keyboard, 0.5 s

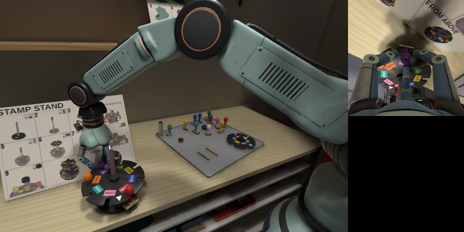R -238 396 473, 0 100 0, 87 0 50, 36, tips 0 -26 147, 22 13 146, -22 13 146. Base. Camera 493, 1 41 91, 100 -3 0

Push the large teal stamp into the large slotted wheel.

> d44 r41 w45 e1
